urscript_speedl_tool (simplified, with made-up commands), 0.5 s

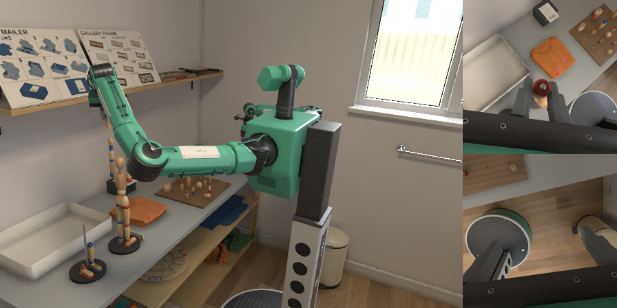R 132 647 1968, 0 100 0, 48 0 88, 110. L -452 346 1302, -15 82 55, 96 0 26, 21. Base. Camera 927, 2 34 94, 100 -6 0

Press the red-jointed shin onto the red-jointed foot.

right: speedl(in_tool([0.000, -0.001, 0.000, 0.00, 0.00, 0.00]), a=5)
right: rq_move(0)
left: speedl(in_tool([-0.187, -0.151, 0.000, -0.19, -0.01, 0.29]), a=5)
left: rq_move(255)
set_base([0.000, 0.000, 0.000])
